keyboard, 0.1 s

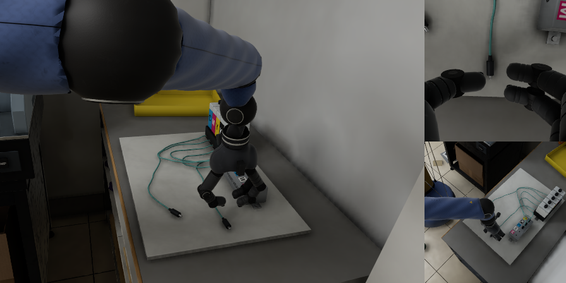R 82 538 775, 3 99 14, 94 -8 33, 23, tips 0 -23 159, 15 22 160, -15 22 160. Base. Camera 620, 3 44 90, 100 -7 0

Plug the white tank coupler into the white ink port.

> f3 k3 q1
